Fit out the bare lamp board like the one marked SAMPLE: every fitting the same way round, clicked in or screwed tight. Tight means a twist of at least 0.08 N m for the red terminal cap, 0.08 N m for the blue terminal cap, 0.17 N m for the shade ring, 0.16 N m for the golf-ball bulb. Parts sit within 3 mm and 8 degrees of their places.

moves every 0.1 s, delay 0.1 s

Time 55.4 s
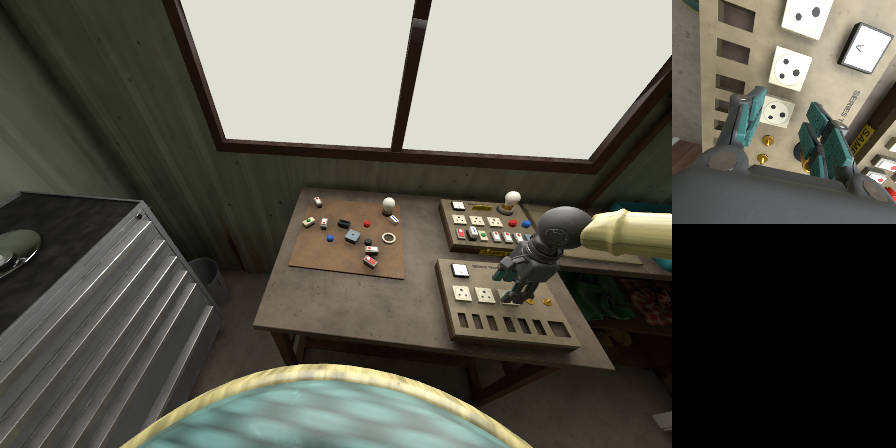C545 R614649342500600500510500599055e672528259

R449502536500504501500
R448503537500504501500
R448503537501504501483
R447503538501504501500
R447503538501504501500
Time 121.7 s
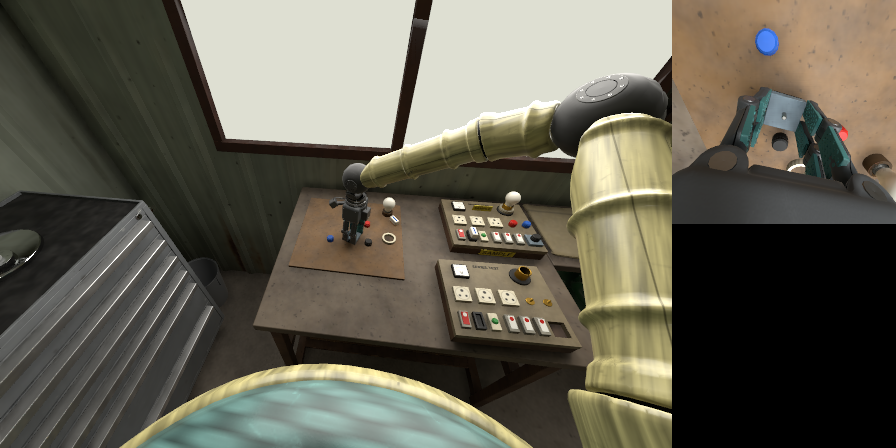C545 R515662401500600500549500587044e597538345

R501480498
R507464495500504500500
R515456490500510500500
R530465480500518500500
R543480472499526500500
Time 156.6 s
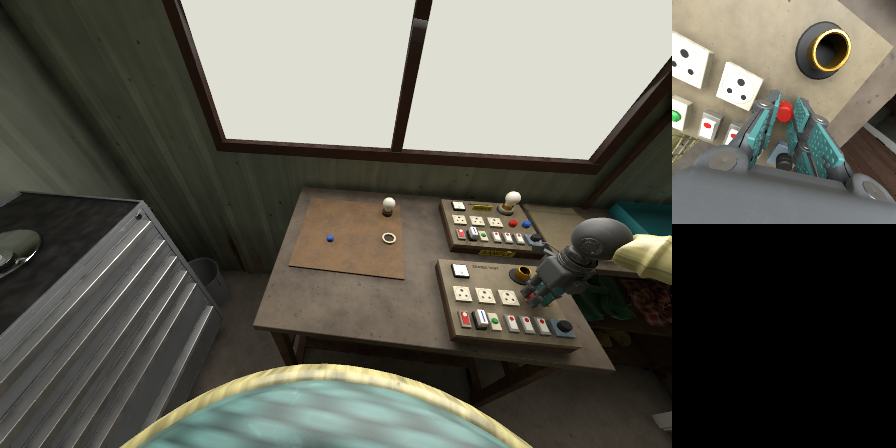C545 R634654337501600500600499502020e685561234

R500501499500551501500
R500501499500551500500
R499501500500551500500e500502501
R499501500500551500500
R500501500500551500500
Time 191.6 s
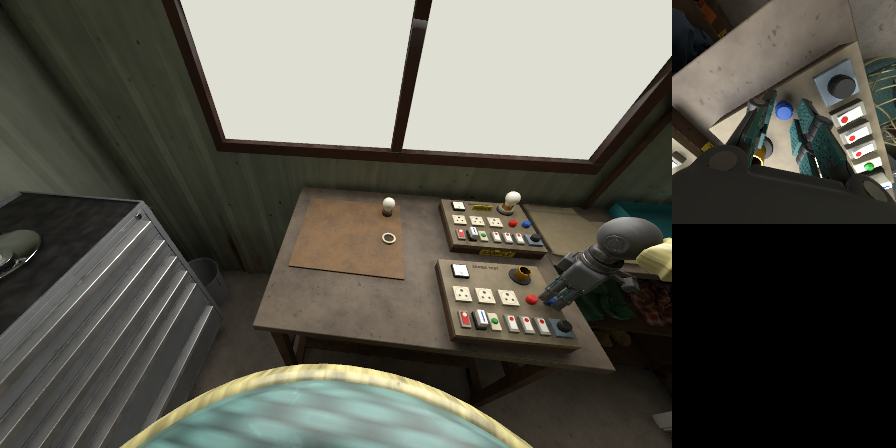C545 R645652336500600500420500439029e686572225

R500499500500454500500
R500500500500451500500
R499500500500451500500
R499499500500450499500e501503501
R499499500500450499500
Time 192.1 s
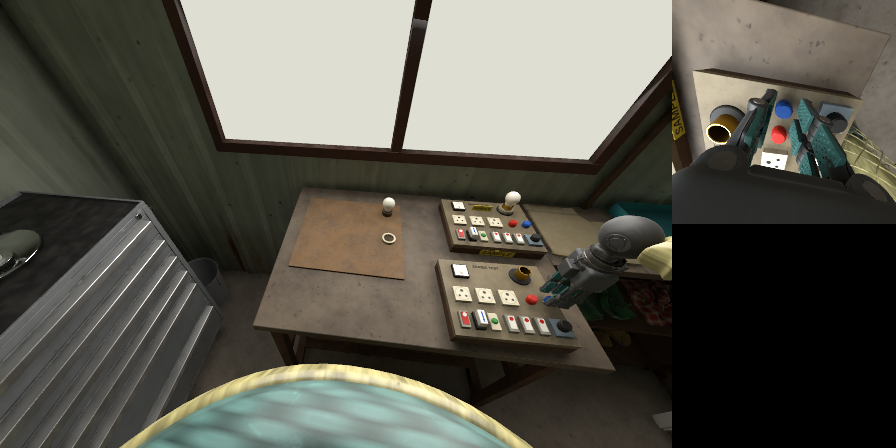C545 R645651336499600500488500401029e686572225

R499500500500451500500
R499499500500451500500
R500500500500450500500
R500500500500450500500
R499499500500451500500
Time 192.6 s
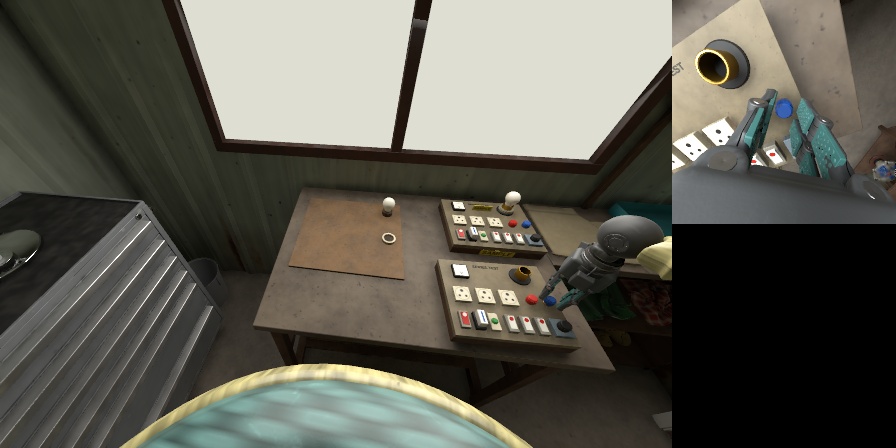C545 R645651336500600500574500433029e686573225

R499499500500451500500
R499500500500451499500
R499500500501450499500
R499499500500450500500
R500499500500451500500
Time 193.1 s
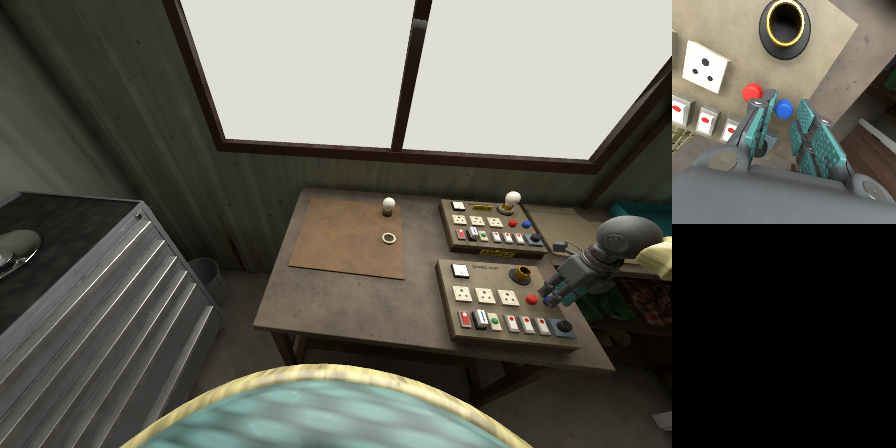C545 R645651336501600500598499521029e686573225

R500500500500451500500
R499500500500450500500
R499499500500450500500
R499499500500450500500
R499500500500451499500
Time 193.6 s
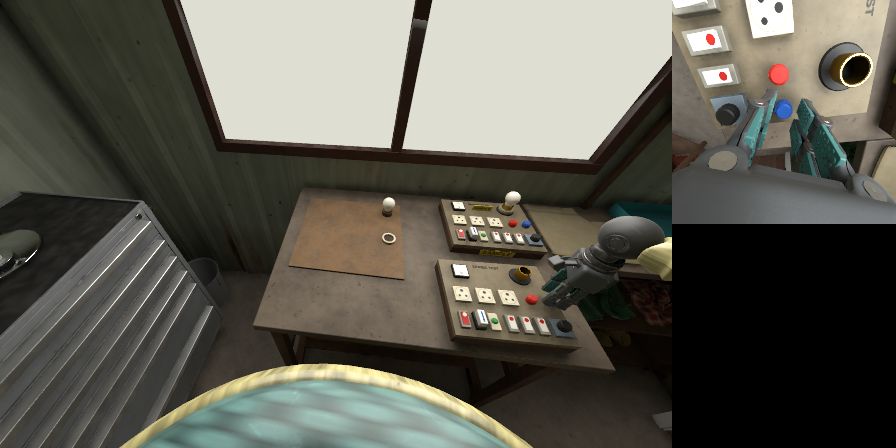C545 R645651336500600500541500591029e686572225

R500500500500451499500
R500499500500450500500
R499499500500450500500
R499499500500451500500
R499499500500451500500e501503500
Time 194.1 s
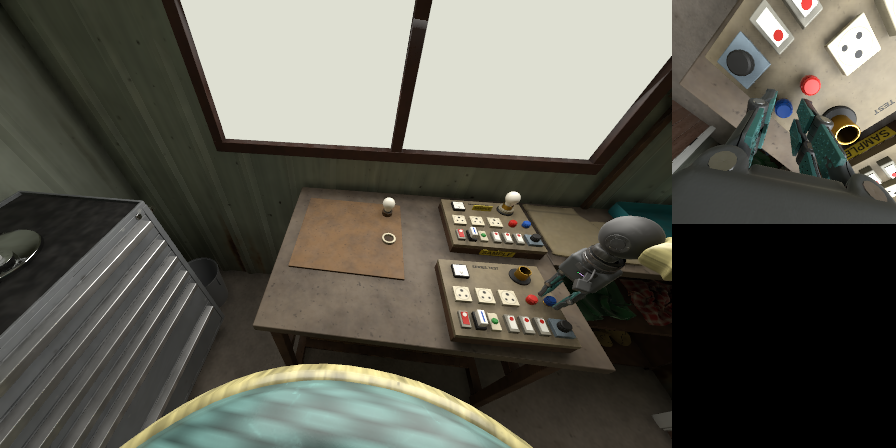C545 R645651336500600500450499586029e686572225

R499500500500450499500
R499500499500450499500
R500499500500451500500
R500500500500452500497
R499502500500467500500
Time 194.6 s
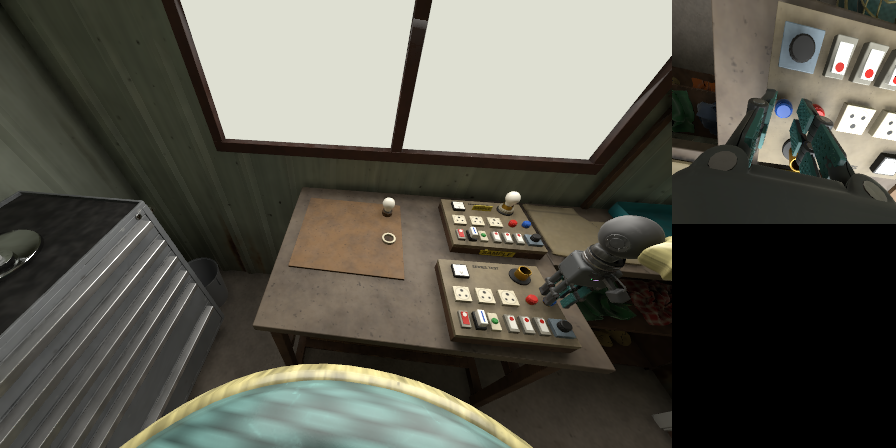C545 R645651336499600500401499510029e686573225

R499505500500487500500
hold
hold
hold
R499500500
hold
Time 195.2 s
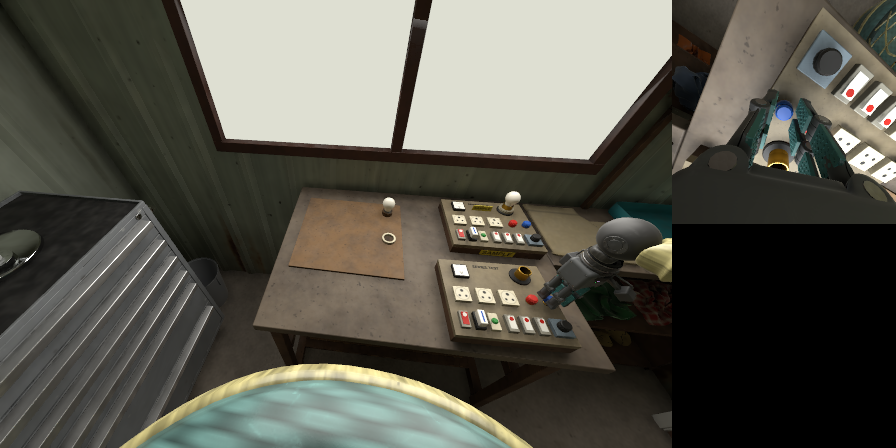C545 R645653336499600500402499480026e686573225

hold
hold
R499499500500500500490
hold
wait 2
R499500500500508500500
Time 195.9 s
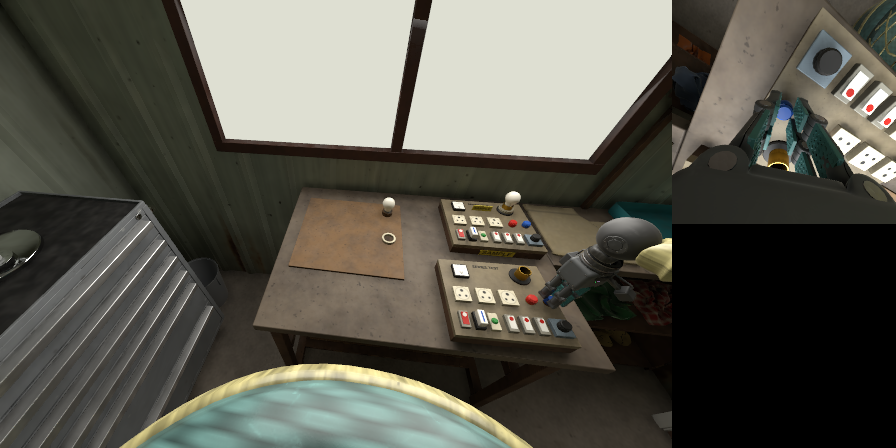C545 R645653336499600500402499480019e686573225

R499500500500527500496
R499500500500543500500
R499501500500549500500
R499500500500550500500
R499500500500549501500
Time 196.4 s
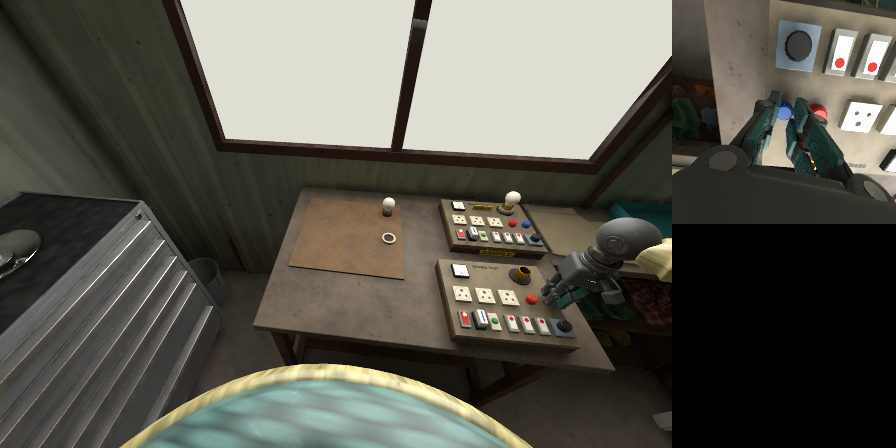C545 R645653336500600500407500536018e686573225

R499501500500549501500
R499501500500550500500
R499501500500550500500
R499501500500549501500
R499501500500550501500
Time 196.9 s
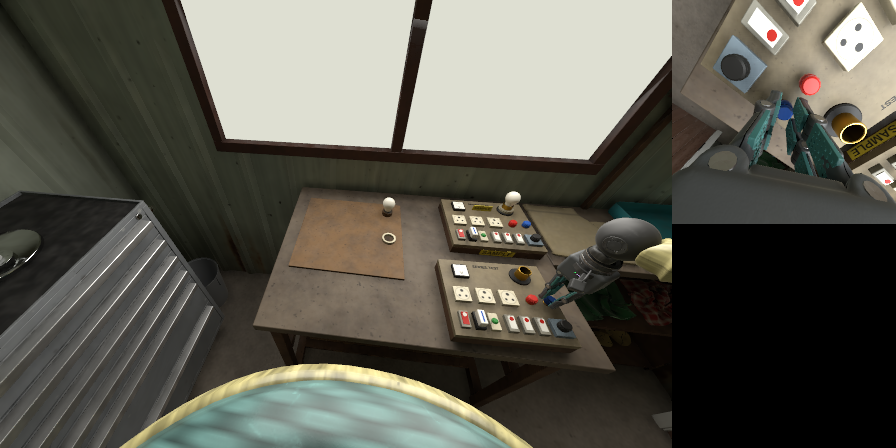C545 R645653336500600500483500599018e686572225

R499501500500550500500
R499501500500550500500
R499501500500550500500
R499501500500549500500e501503499
R499501500500549500500
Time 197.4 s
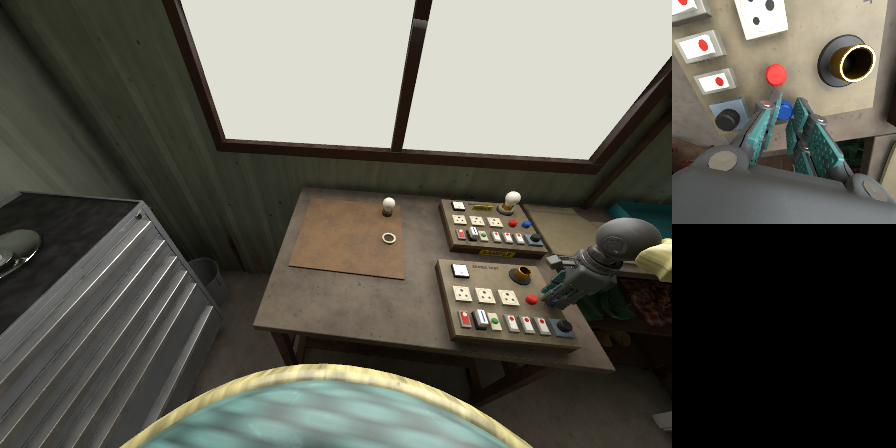C545 R645653336500600500563500577018e686572225

R499501500501550500500
R499501500501550500500
R499501500500549501500
R499501500500549501500
R499501500500550500500
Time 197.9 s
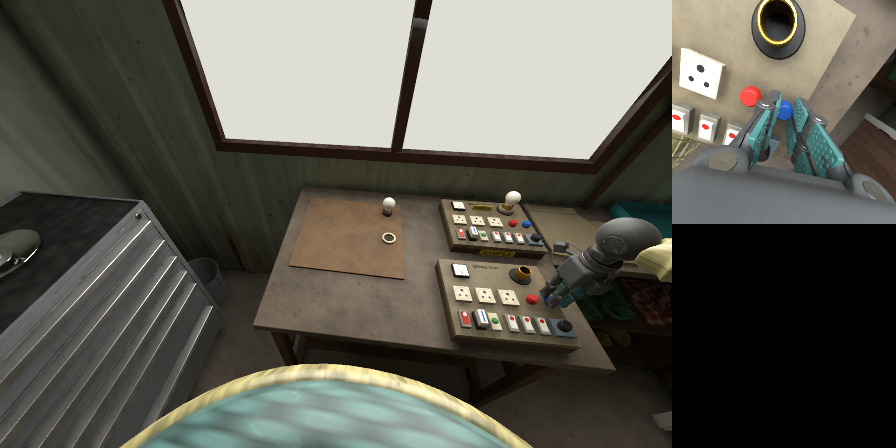C545 R645653336500600500600500494018e686573225

R499501500500550500500
R500501500500549500500
R500501500500549500500
R500501500500550500500
R499501500500550500500
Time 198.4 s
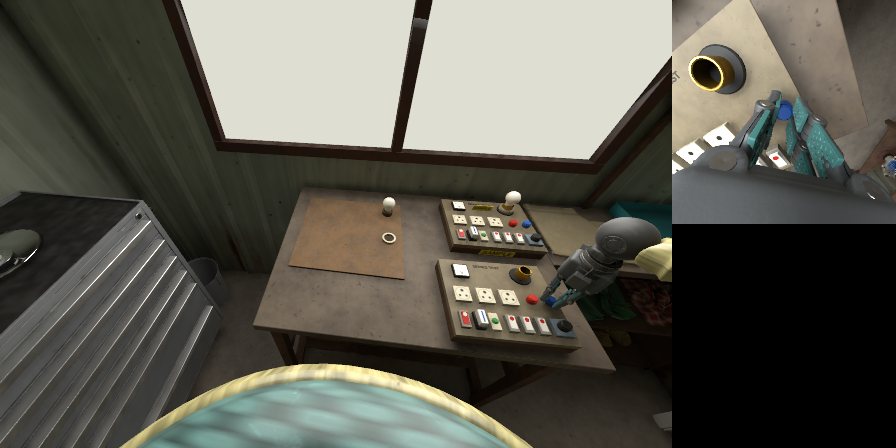C545 R645653336500600500554499416018e686572225

R499501500500549500500
R500501500500549501500
R500501500500550501500
R499501500500550500500
R499501500500550500500
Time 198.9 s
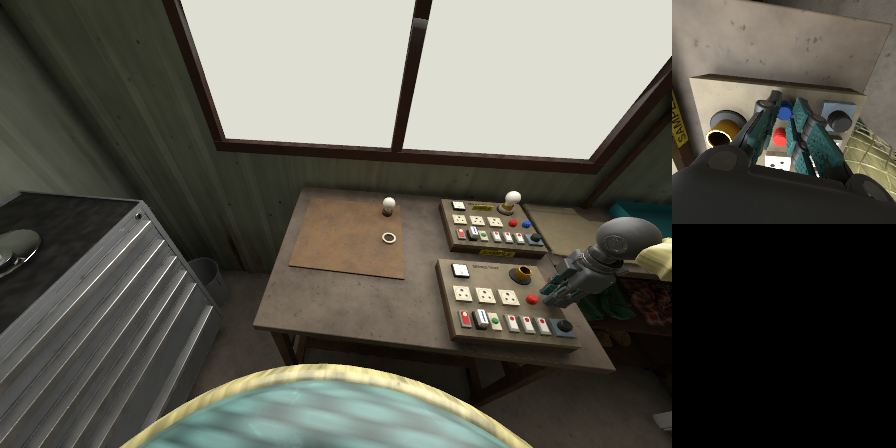C545 R645653336499600500463499407018e686572225

R499501500500538500500
R499501500500518500500
hold
hold
R499501500500500500510
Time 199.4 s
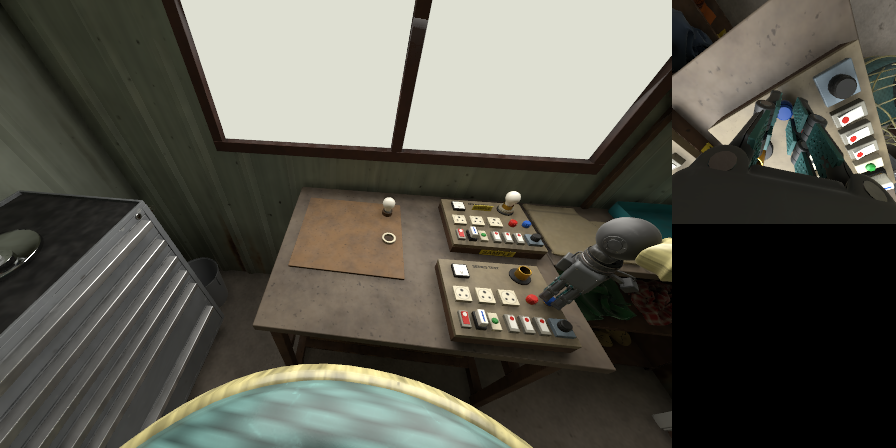C545 R645653336500600500420500440018e686572225

R499501500500500500507
R500501500500499500500
R500500500
R499499500
R499496500
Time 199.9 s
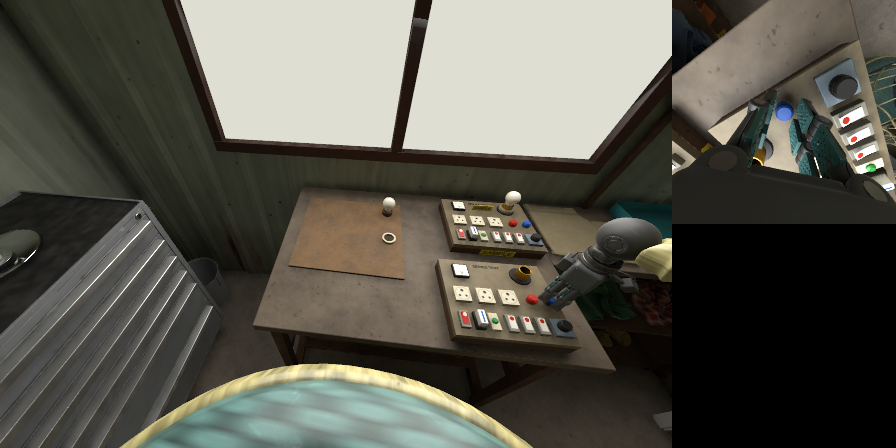C545 R645653336500600500420500440028e686572225

R499493500500496500500
R499494500500479500504
R499498500500460500500
R499500500500452500500e501503500
R500500500500451500500
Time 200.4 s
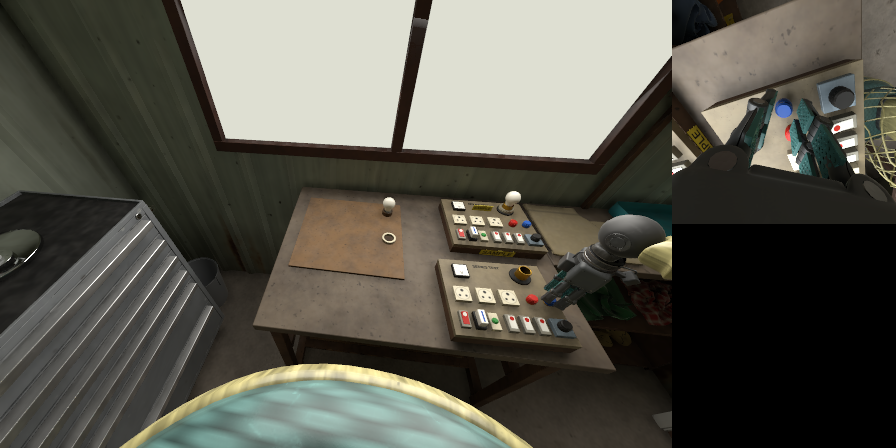C545 R645651336500600500443499418029e686572225

R500500500500451499500
R499499500500450499500
R499499500500450500500
R499499500500451500500
R500500500500451500500
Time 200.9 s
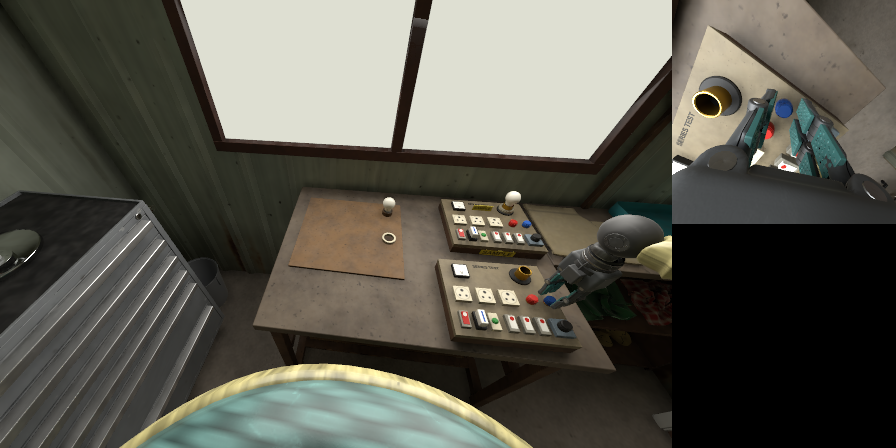C545 R645651336500600499533499406029e686572225

R499500500500450500500
R499499500500450500500
R499499500500450500500
R500500500500450500500
R500500500501451500500
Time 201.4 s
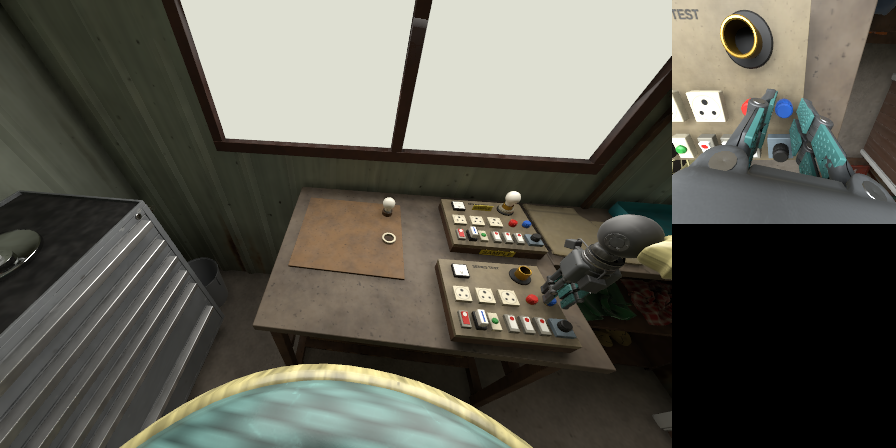C545 R645651336500600499596500472029e686572225

R499499500501451500500
R499499500500450499500
R499499500500450499500
R499500500500451500500
R500500500500451500500
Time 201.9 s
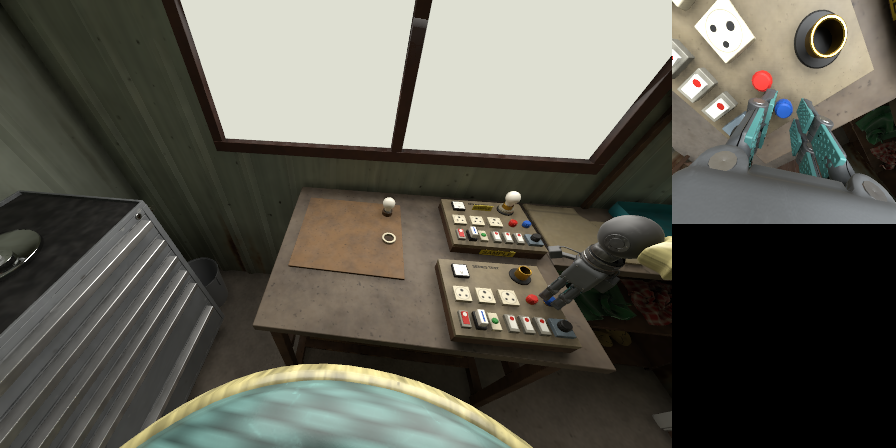C545 R645651336500600500579499562029e686572225

R500499500500451500500
R499499500500450500500
R499500500500450499500
R499500500500451499500e501503500
R499499500500451500500
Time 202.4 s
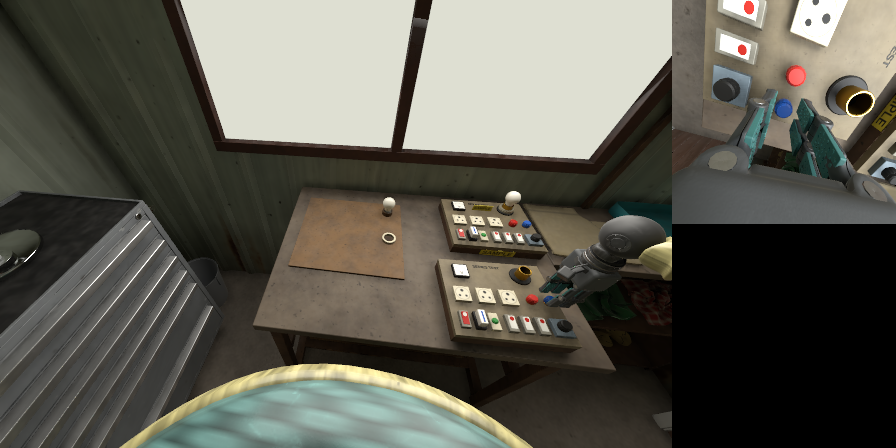C545 R645651336500600500496500600029e686572225

R500500499500450500500
R500499500500450500500
R499499500500451499500
R499500500500451499500
R499500500500450500500
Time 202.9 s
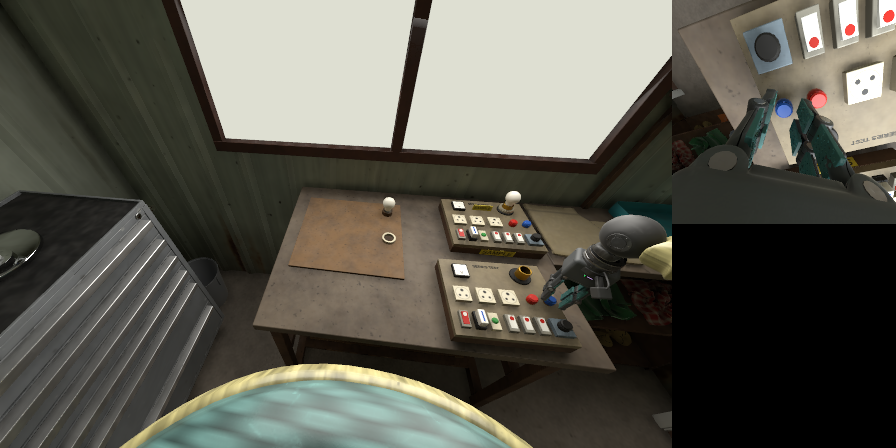C545 R645651336500600500417500556029e686572224

R499499500500450500500
R499500500500457500497
R499503500500475500500
R499505500
hold
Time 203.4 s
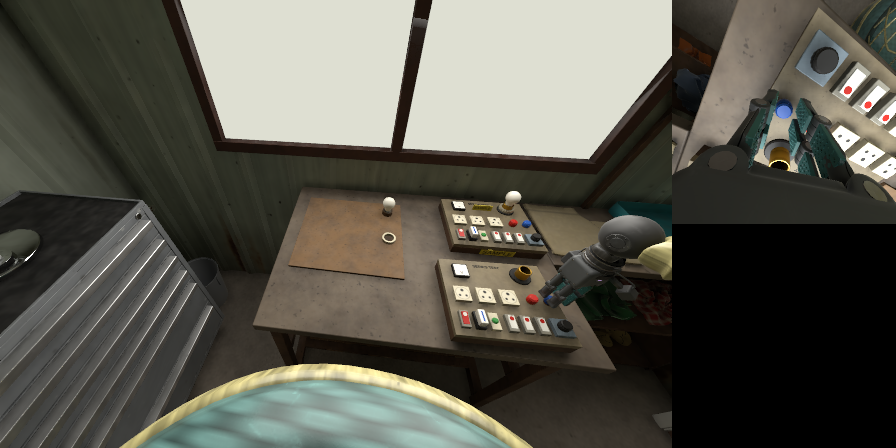C545 R645652336499600500402499481026e686572225

R500501500
hold
hold
R499499500500500500490
hold
hold
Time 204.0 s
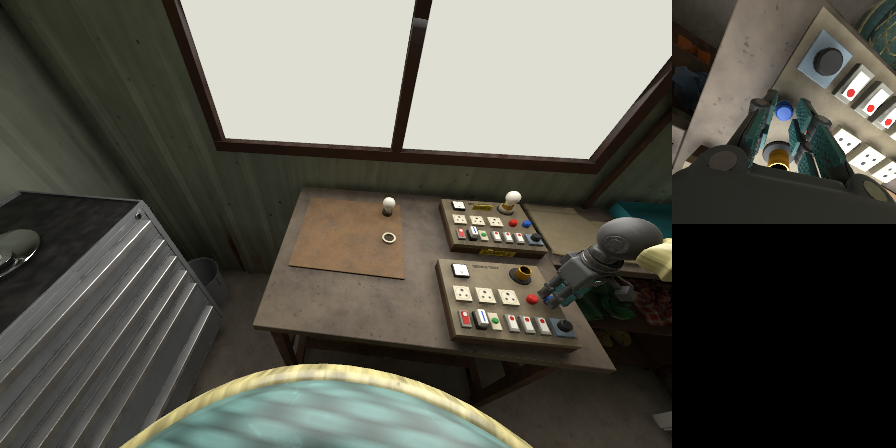C545 R645653336499600500402499480024e686572225

hold
R499500500500506500500
R499500500500525500497
R499501500500542500500
R499501500500549500500
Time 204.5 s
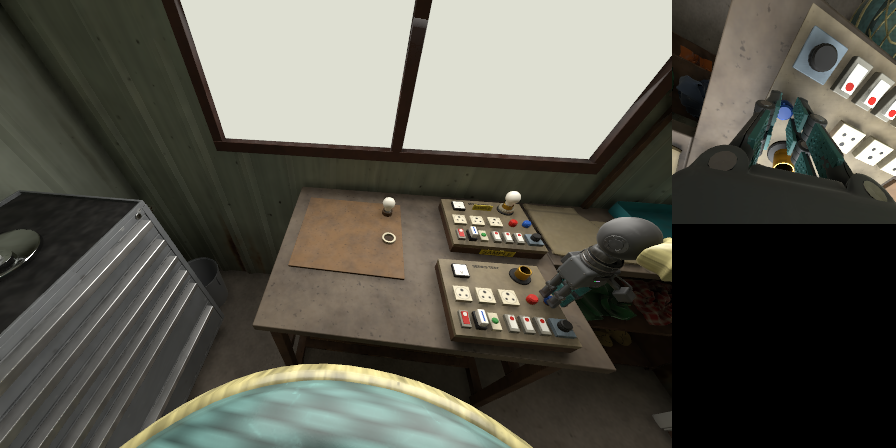C545 R645652336499600500400499497018e686572225

R499500500500550500500
R499500500500550500500
R499501500500549500500
R499501500500549501500
R499501500500550501500
